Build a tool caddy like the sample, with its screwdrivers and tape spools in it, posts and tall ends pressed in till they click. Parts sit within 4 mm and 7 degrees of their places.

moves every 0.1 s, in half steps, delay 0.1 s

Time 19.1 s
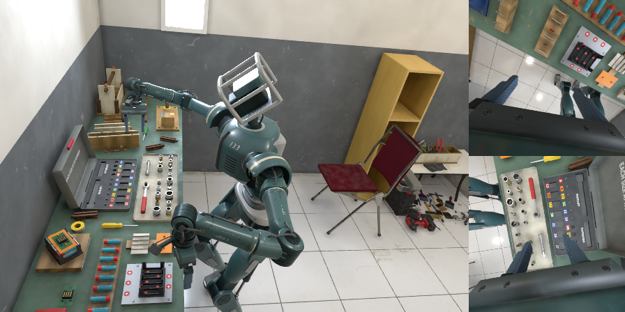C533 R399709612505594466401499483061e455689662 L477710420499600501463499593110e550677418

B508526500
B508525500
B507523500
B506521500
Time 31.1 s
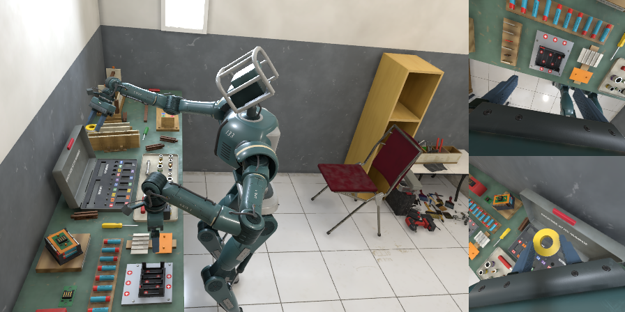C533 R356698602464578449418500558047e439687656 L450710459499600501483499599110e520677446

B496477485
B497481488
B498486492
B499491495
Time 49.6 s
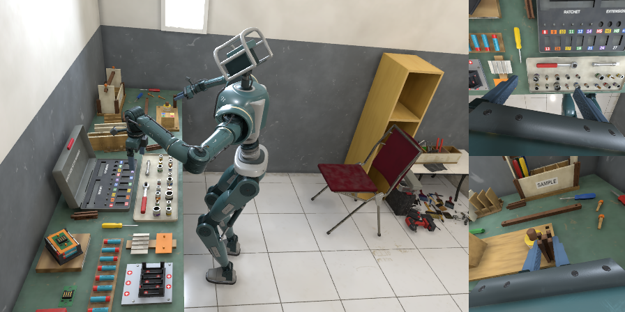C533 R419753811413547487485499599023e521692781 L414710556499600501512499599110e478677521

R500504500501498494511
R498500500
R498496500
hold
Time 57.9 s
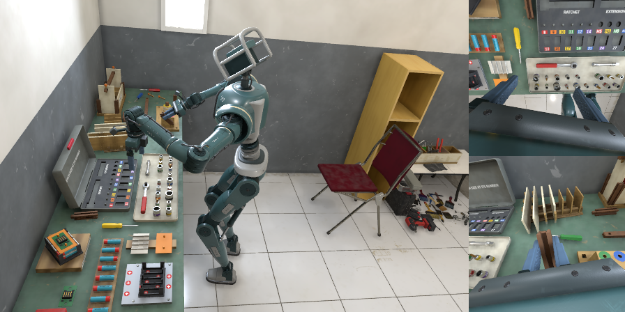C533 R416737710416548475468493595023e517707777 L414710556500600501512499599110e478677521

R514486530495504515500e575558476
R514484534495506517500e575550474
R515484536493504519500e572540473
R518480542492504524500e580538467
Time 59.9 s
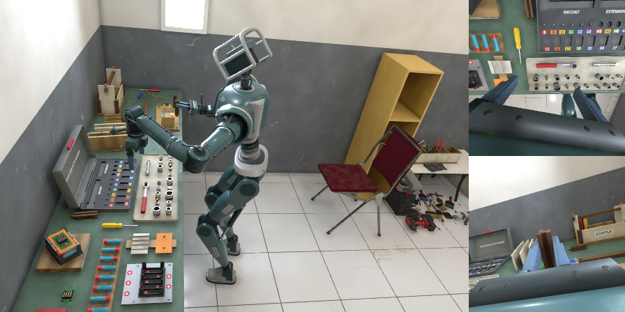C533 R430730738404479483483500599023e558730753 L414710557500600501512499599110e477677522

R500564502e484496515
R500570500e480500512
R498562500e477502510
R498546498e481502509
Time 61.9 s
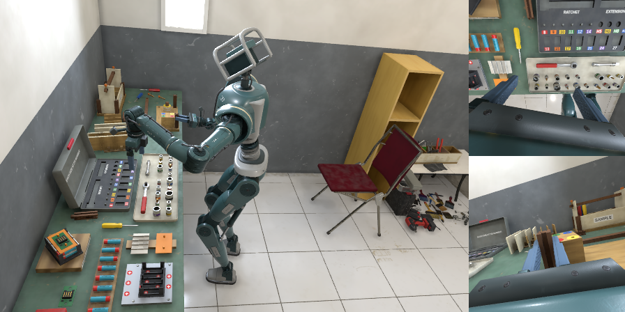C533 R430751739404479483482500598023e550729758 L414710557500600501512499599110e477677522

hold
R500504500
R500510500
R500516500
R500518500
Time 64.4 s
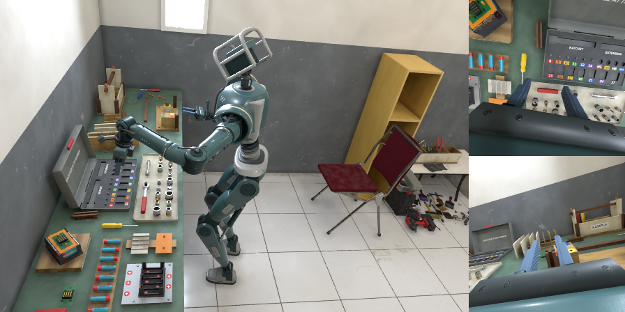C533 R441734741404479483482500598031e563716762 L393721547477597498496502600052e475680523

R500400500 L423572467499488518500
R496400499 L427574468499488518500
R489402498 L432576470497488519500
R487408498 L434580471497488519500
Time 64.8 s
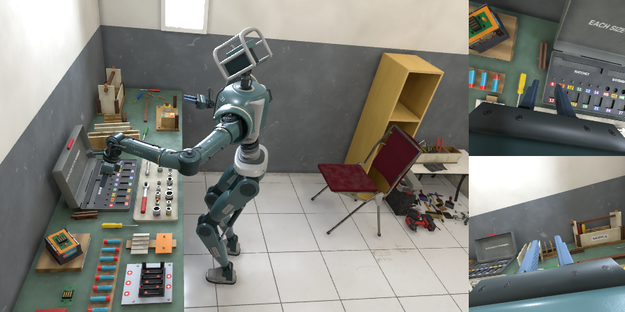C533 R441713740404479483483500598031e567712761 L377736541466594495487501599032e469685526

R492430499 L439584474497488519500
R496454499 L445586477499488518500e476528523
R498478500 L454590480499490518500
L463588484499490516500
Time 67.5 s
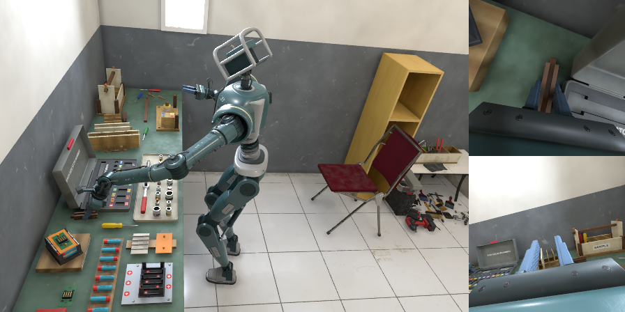C533 R439702740404479483483500598031e567714759 L360773534451587489476499597023e458701540

L506436499
L513422502
L523406502e531450458
L531396505
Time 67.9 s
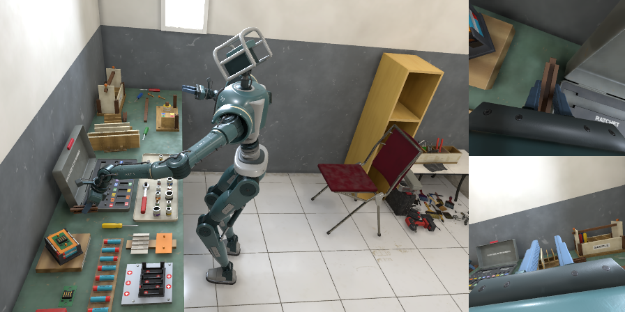C533 R439702740404479483483500598031e567714759 L362759534451587489476499597023e462693533

L537392503502500500500
L537392503
L537392503
L538392505
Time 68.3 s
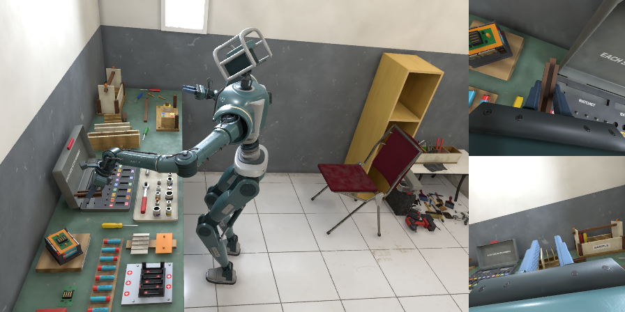C533 R439702740404479483483500598031e567715759 L369737535451586489477499597023e471685525

L538392505
L537392503
L535392504
L535398504
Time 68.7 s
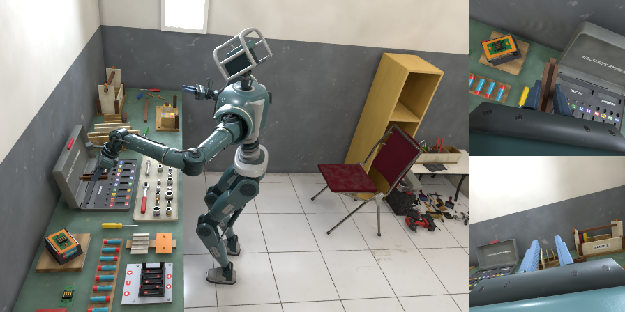C533 R439702740404479483483500598031e567715759 L377714536451586489477499597023e476680522

L527420505
L519446503
L508474501
hold
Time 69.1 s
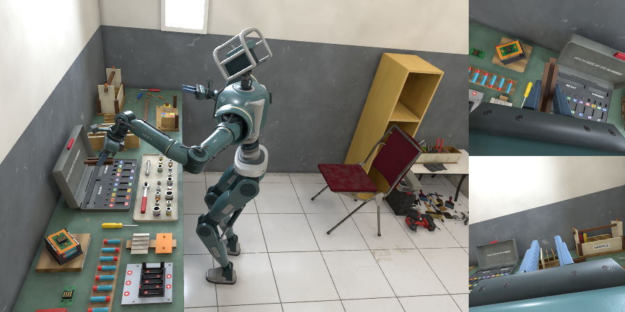C533 R439702740404479483483500598031e567715759 L383699536451587489477499597023e477677522

hold
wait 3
B501499500
B502496500
B503493500
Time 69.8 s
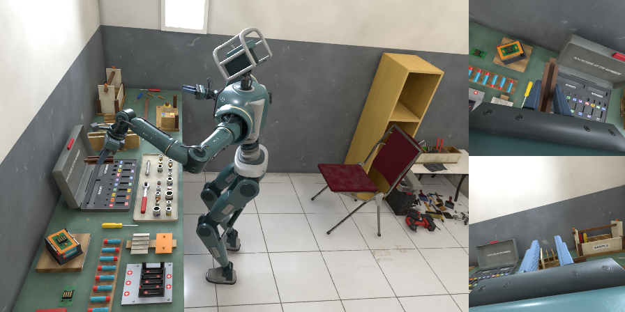C533 R439702740404479483483500598031e567715760 L382699536451587489477499597023e477677522

B504489500
B506486500
B507483500
B508480500
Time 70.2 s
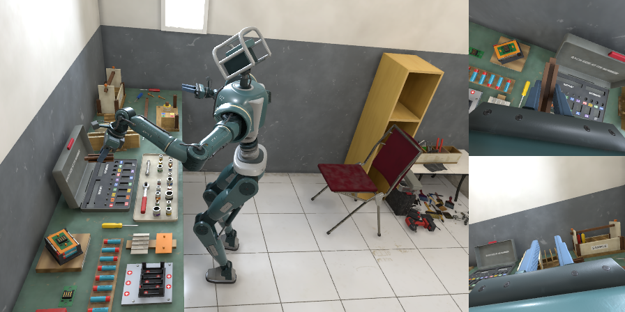C533 R438702745404479483483500598031e565715766 L381699542451587489477499597023e475677528

B509478500
B510475500
B512473500
B513470500
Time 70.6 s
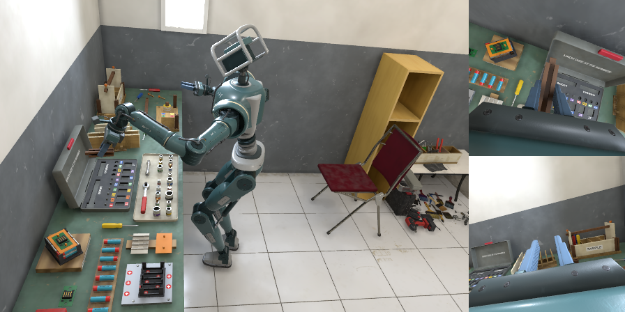C533 R435702755404479483483500598031e562715776 L378699552451587489477499597023e472677539

B513468500
B514466500
B515465500
B515463500
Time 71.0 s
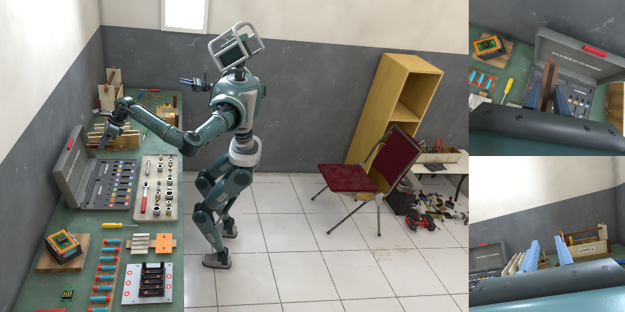C533 R431702770404479483483500598031e558715791 L375698566451587489477499597023e468677553

B516462500
B516460499
B517460499
B517459500
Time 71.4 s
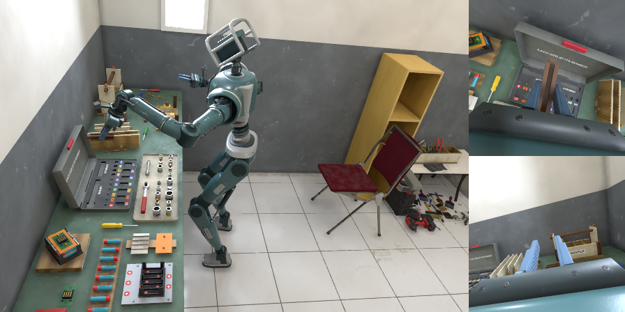C533 R427702787404479483483500599031e554715808 L370699583451587489477499597023e463677571

B517459500
B517459500
B517459500
B517460500
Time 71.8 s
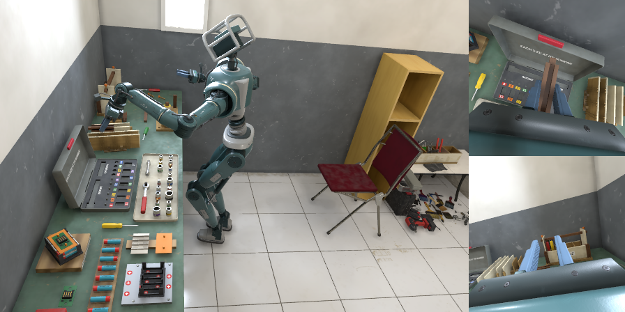C533 R422702805404479483483500599031e549715826 L365699601451587489477499597023e459677589

B517461500
B516461500
B516462500
B515463500
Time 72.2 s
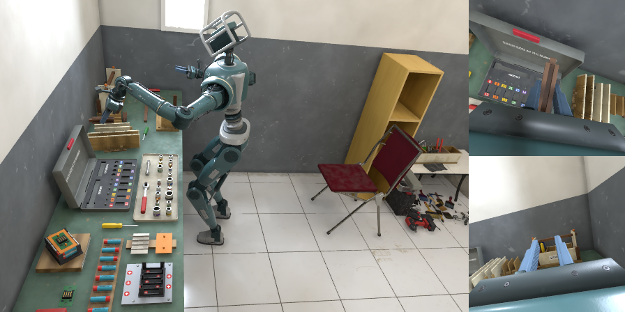C533 R417702822404479483483500599031e544715843 L360699618451587489477499597023e454677606

B514465500
B513467500
B513469500
B512471500
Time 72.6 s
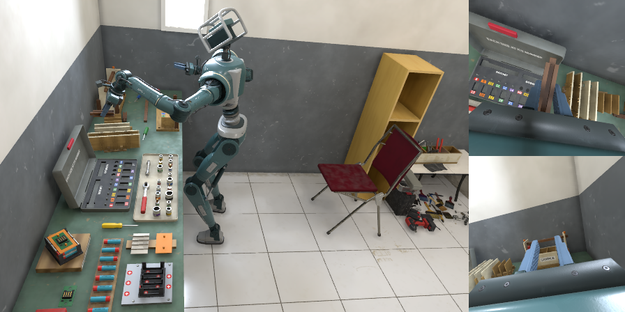C533 R413702837404479483483500599031e541715858 L356698634451587489477499597023e450677621

B511474499
B510476499
B509479500
B508482500
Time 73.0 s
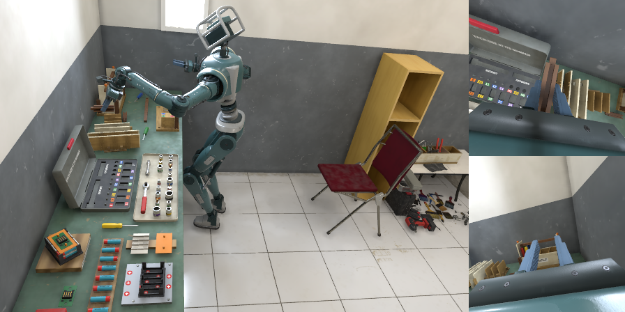C533 R410702849404479483483500599031e538715869 L353699645451587489477499597023e447677631

B507485500
B505488500
B504491500
B502493500
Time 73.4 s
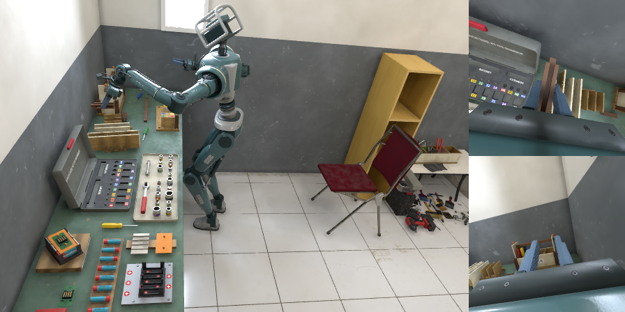C533 R408702855404479483483500599031e536715874 L351699651451587489477499597023e445677637

hold
hold
hold
hold
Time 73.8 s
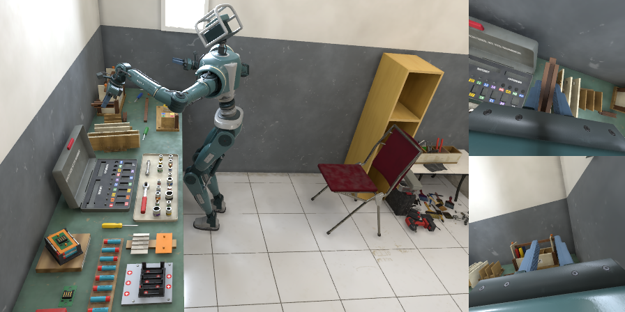C533 R408702856404479483483500599031e536715875 L351698653451587489477499597023e445677638

hold
hold
hold
L508502511501500496500
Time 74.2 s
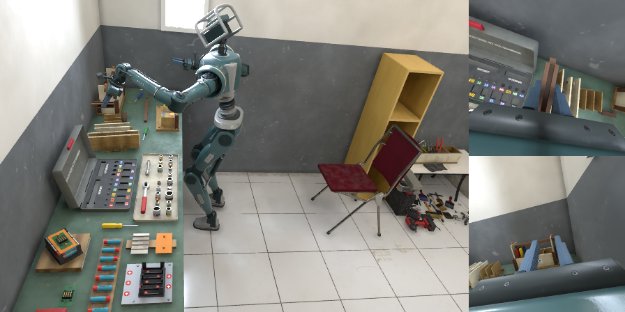C533 R408702856404479483483500599031e536715875 L351699653451587489477499597023e445677638

L517502525502500489500
L525506540504502477500
L533512549507502468500
L540516556508500464500
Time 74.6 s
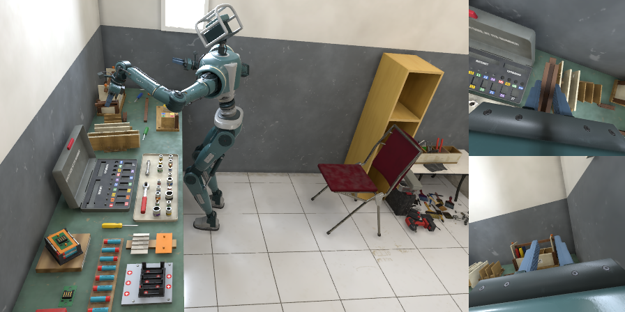C533 R408702856404479483483500599031e536715875 L356700660464593492478499598023e441677640

L545516561507500462500
L549518568507502462500
L550522572507502462500
L553524578507502462500e465500522
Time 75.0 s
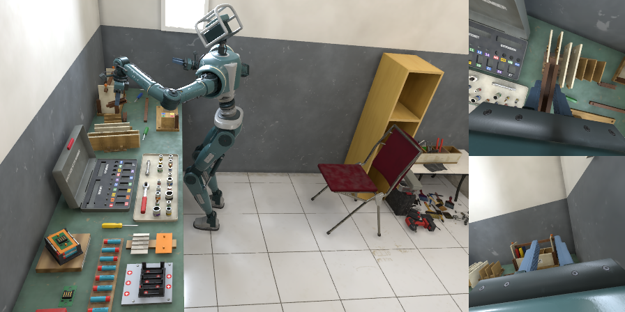C533 R408702856404479483483500599031e536715875 L366704674490599498479500598023e434677644

Re501492504 L555524582507502460500e471488521
Re500502500 L558524583507502462500e475478521
L558526585509500462500e476474523
L558526585509500462500e474476525
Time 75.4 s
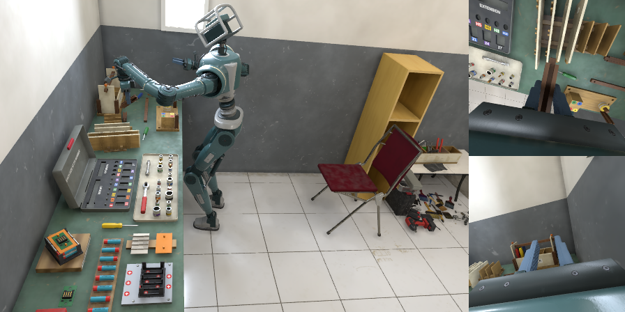C533 R408702856404479483483500599031e536715875 L378709691518598503480501598023e429674649

L558526585507500462500e472484527
L558528585507502462500e471490530
L556530583509502462500
L553532580509500462500
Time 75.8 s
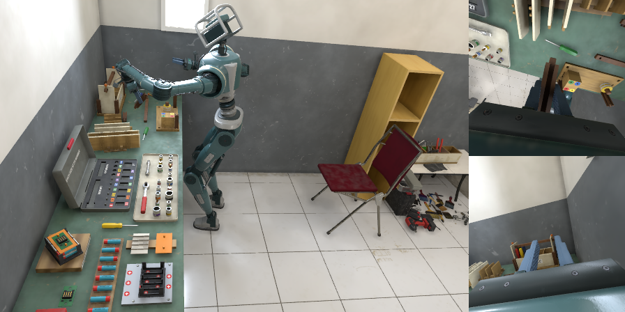C533 R408702856404479483483500599031e536715875 L390715709544589508481501598023e422672655

L550532574507500462500
L547530571508502464500
L544532565510502464500
L541532558509500462500
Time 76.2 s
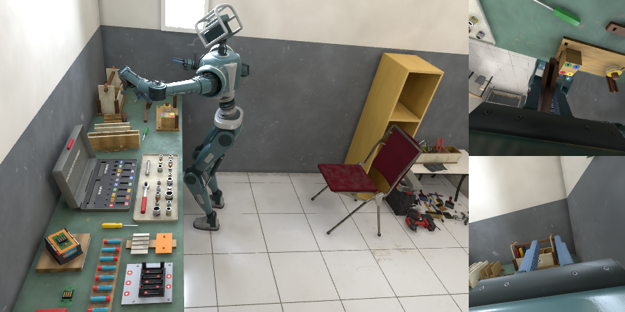C533 R408702856404479483483500599031e536715875 L400722724567574512482500598023e416679663

L535534551507500462500
L532540545508502464500
L527546540507502468500e484542537
L516546523504500479500e489530528
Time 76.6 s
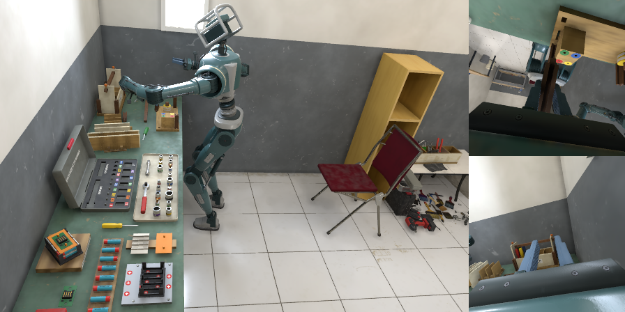C533 R408702856404479483483500599031e536715875 L407730734584553514483499599023e411688671

L506540509
L500524502
hold
L500500500500500500500
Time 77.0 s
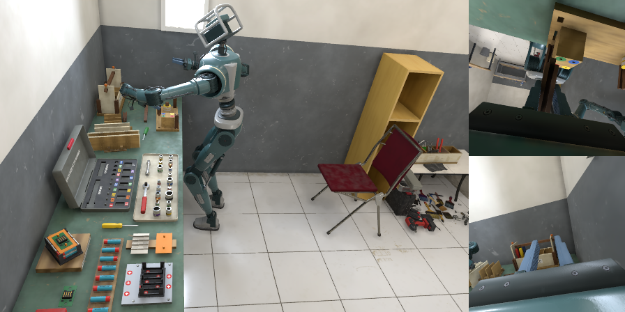C533 R408702856404479483483500599031e536715875 L408736735585550515483499599023e411691673

hold
L500502500
L498508498
L498520498
L498544500
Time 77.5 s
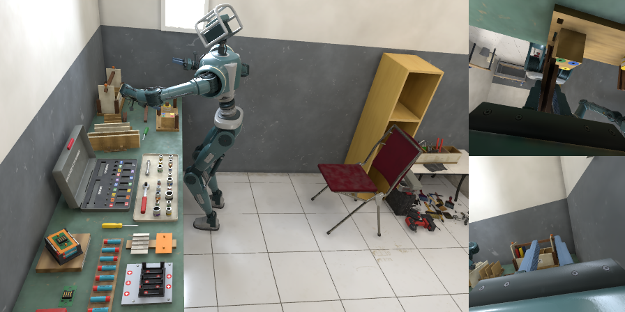C533 R408702856404479483483500599031e536715875 L407737735586550515483499599023e411691674

L500564500
L500570500
L502562500
L502546502
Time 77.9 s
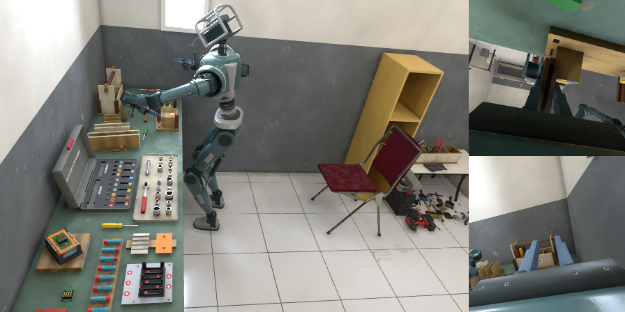C533 R408702856404479483483500599031e536715875 L407751735586549515483499599023e411698677

L502530502
L500514500
hold
hold
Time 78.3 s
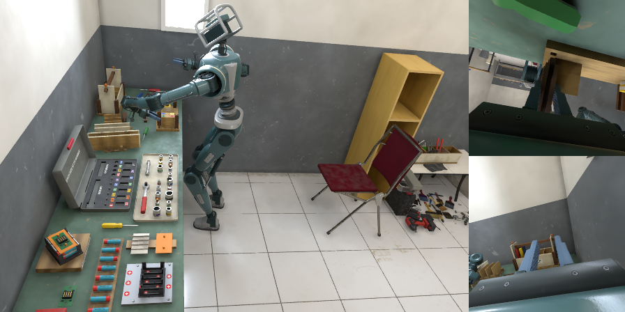C533 R408702856404479483483500599031e536715875 L407755735586550515483499599023e411700678

hold
L500506500
L500510500498500500500
L500512500
L498510500
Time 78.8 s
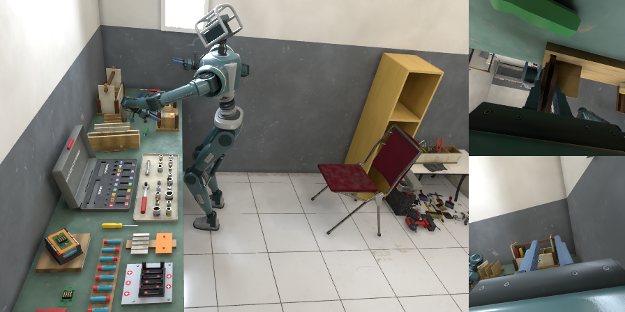C533 R408702856404479483483500599031e536715875 L407756735585550515483500599023e411701679

L500508500
L500508500
L500508500
L500508500
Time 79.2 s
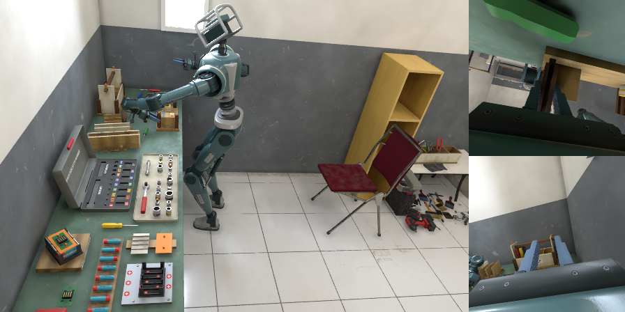C533 R408702856404479483483500599031e536715875 L407758735585550515483500599023e411702679

hold
L500502500
hold
hold
L500504500
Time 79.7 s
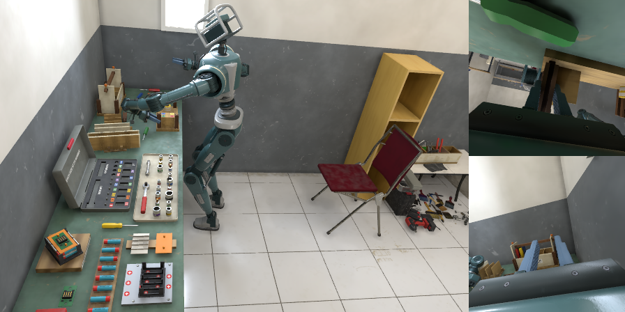C533 R408702856404479483483500599031e536715875 L407759735585550515483500599023e411702680

L500510500
L500516500
L500518500
L500522500
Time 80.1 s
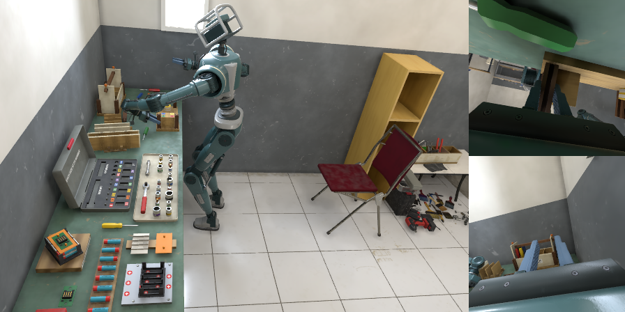C533 R408702856404479483483500599031e536715875 L407760735586549515483500599023e411703681

L500526500
L500528500e499504506
hold
hold
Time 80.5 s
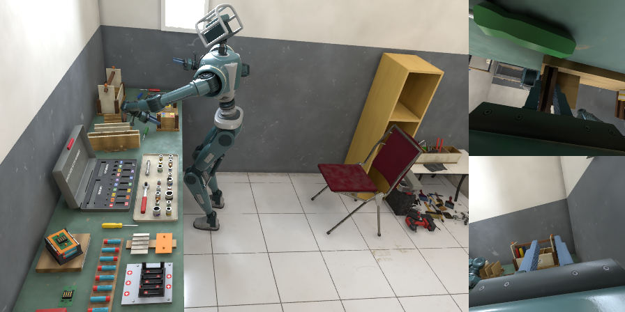C533 R408702856404479483483500599031e536715875 L407762735586548515483499599024e411703682

hold
L500510500
L500502500499500504510
L500502500498500502508
L500500500
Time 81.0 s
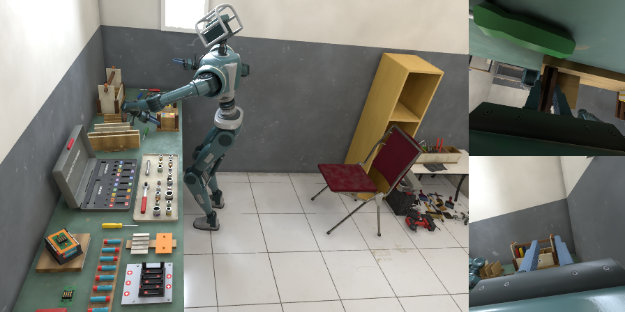C533 R408702856404479483483500599031e536715875 L407762735586549515483499599029e411703681

hold
hold
hold
hold
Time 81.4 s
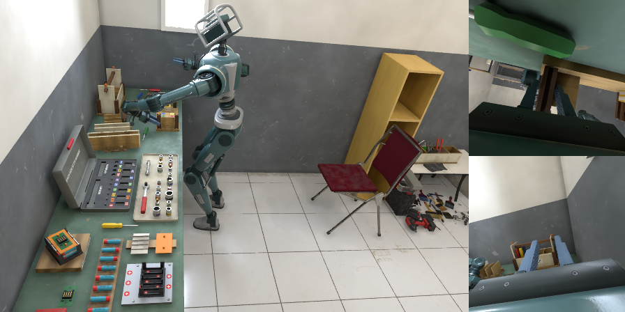C533 R408702856404479483483500599031e536715875 L407762735586549515483500599031e411703681

hold
hold
L492486499
L483470497
L473452497
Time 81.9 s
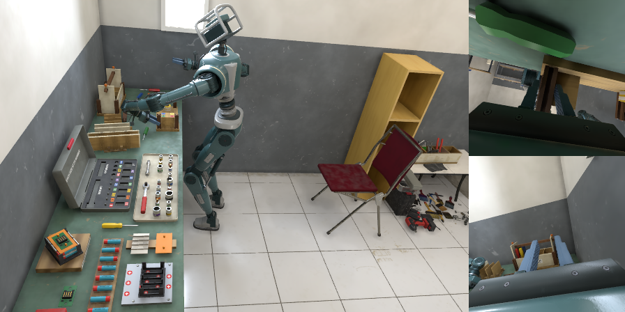C533 R408702856404479483483500599031e536715875 L406760735586549515483500599031e410702681

L466440494
L462436495
L464432494
L473420497e490458500
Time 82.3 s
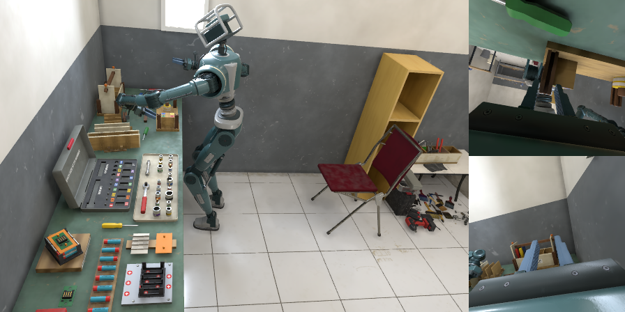C533 R408702856404479483483500599031e536715875 L399748734586550515483500599031e408696682

L481406497e492446491
L491396497e494434487
L500394498500500500500e497426484
Re500498500 L504394499e501416486
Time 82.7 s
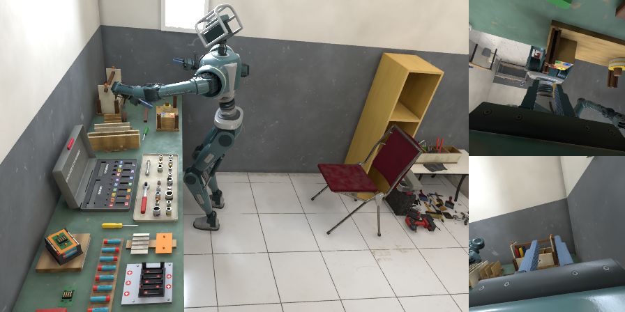C533 R408702856404479483483500599031e536715875 L396728733586550514484500599031e407683679

L508402501e506418489
L507422503e506432497
L504450501e504452501
L502476500e502474502
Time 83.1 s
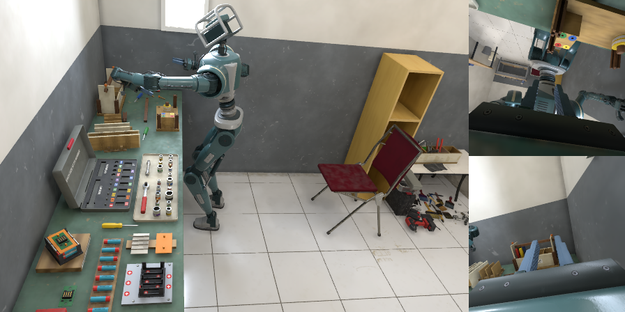C533 R408702856404479483483500599031e536715875 L397709733585550515483500599031e408668678

L500492500
L500500500
hold
B500500499
B498499490
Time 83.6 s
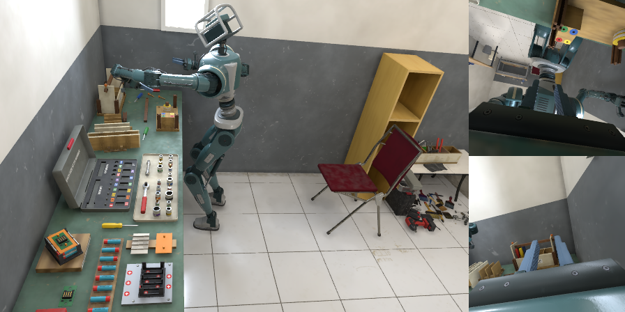C533 R408702856404479483483500599031e536714875 L398707733586550514484500599031e408667678

B495498473
B492497455
B489497442
B488496437
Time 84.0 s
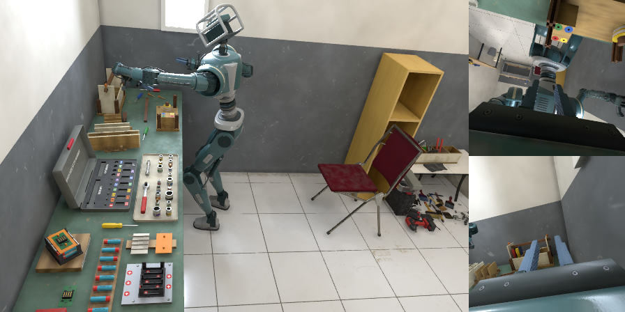C533 R419702865403479492492500600031e552714871 L398707743587550507492500600031e402667690

B489496439
B491497448
B494498464
B497499483
